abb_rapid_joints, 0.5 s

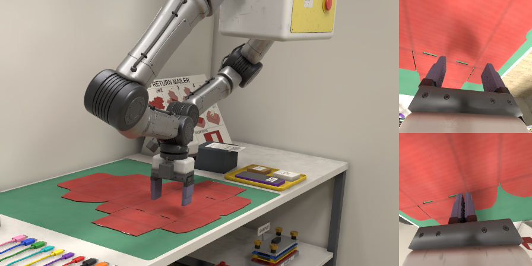R joints 41 21 -102 98 38 -73 7, 289 -35 49, 0 0 -100, 99 -12 0, 4. L joints 16 42 -86 116 20 -76 -1, 180 160 52, 0 0 -100, -99 -13 0, 74. Torso joints 561. Camera -702 1506 546, 51 -84 -20, -85 -53 7
T_ROB_R: MoveAbsJ [41.0,20.8,-101.8,97.7,37.8,-72.5,7.5], vmax, fine, tool0;
T_ROB_R: g_MoveTo 3.8;
T_ROB_L: MoveAbsJ [16.4,42.4,-86.1,116.2,19.9,-75.6,-0.9], vmax, fine, tool0;
T_ROB_L: g_MoveTo 74.0;
Set_torso [561.5];

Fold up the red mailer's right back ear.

T_ROB_R: MoveAbsJ [41.5,33.4,-99.6,98.6,39.8,-65.0,7.6], vmax, fine, tool0;
T_ROB_R: g_MoveTo 0.0;
T_ROB_L: MoveAbsJ [20.9,28.8,-87.4,102.4,23.1,-75.8,-9.9], vmax, fine, tool0;
T_ROB_L: g_MoveTo 94.0;
